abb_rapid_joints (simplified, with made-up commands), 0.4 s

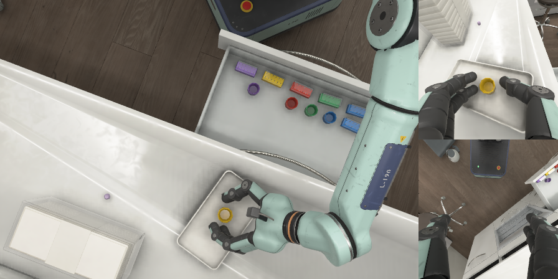R joints -35 31 0 83 -45 93 -77, 532 19 499, 0 0 -100, 0 100 0, 152, tips 0 -92 177, 15 90 178, -15 90 178. L joints 64 47 11 53 4 76 -45, 570 753 267, 59 -33 -74, -62 -77 -14, 46, tips 0 35 176, 15 -33 178, -15 -34 178. Torso joints 528. Camera 571 656 1218, -4 -7 -100, -91 41 1
T_ROB_R: MoveAbsJ [-35.4,31.2,0.2,83.2,-44.5,93.3,-77.1], v10, fine, tool0;
T_ROB_R: g_MoveTo 152.3;
T_ROB_R: Set_thumb [0.0,-91.8,176.7];
T_ROB_R: Set_index [15.2,90.1,178.2];
T_ROB_R: Set_middle [-15.2,90.1,178.2];
T_ROB_L: MoveAbsJ [64.0,47.3,11.5,53.1,4.2,76.5,-45.4], v10, fine, tool0;
T_ROB_L: g_MoveTo 45.5;
T_ROB_L: Set_thumb [0.0,34.9,176.2];
T_ROB_L: Set_index [15.2,-32.8,177.8];
T_ROB_L: Set_middle [-15.2,-33.6,178.1];
Set_torso [527.5];

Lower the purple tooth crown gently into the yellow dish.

T_ROB_R: MoveAbsJ [-35.3,31.3,0.1,83.1,-44.5,93.3,-77.2], v10, fine, tool0;
T_ROB_L: MoveAbsJ [63.3,43.8,11.0,55.9,4.9,75.1,-42.9], v80, fine, tool0;
T_ROB_L: g_MoveTo 45.4;
T_ROB_L: Set_thumb [0.0,35.0,176.2];
T_ROB_L: Set_index [15.2,-32.7,177.8];
T_ROB_L: Set_middle [-15.2,-33.7,178.0];
